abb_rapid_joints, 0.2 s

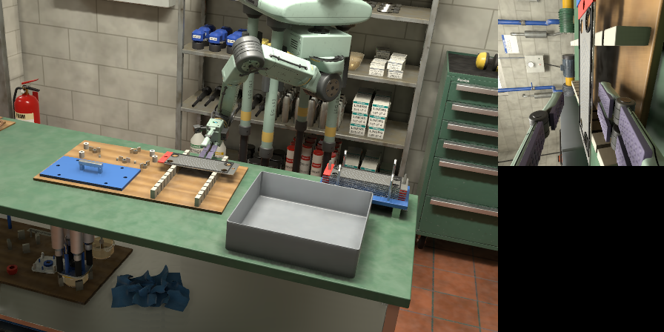R joints 74 116 138 128 120 114 -75, 274 -454 61, 80 -57 -19, -15 11 -98, 43. Torso joints 603. Base. Camera 2041 -1071 870, -83 37 -42, 37 92 7
MoveAbsJ [74.2,116.0,138.1,127.7,119.9,113.6,-75.2], vmax, fine, tool0;
g_MoveTo 42.7;
Set_torso [603.4];
Set_base [0.0,0.0,0.0];

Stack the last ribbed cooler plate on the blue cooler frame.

MoveAbsJ [61.4,121.2,123.9,131.5,116.4,104.3,-65.1], vmax, fine, tool0;
g_MoveTo 79.0;
